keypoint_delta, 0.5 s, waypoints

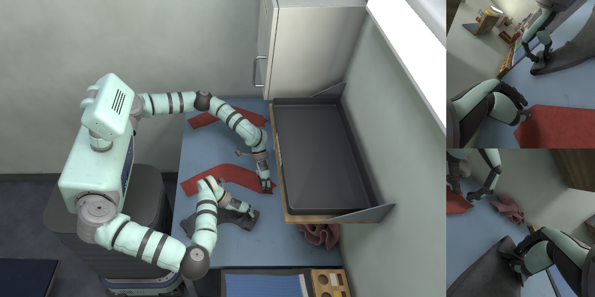R 66 1045 519, 30 95 -12, 87 -32 -38, 14, tips 13 26 104, 18 52 105, 4 52 105. L 136 1036 652, 5 99 -13, -33 14 93, 9, tips 13 -29 104, 18 -50 105, 3 -50 105. Base. Camera 1072, -2 77 63, 100 2 0

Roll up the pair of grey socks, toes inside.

R512492494441504523452519519t500500500i500500500m500499500 L500500500498500505501499496t500500500i500500500 B500500500
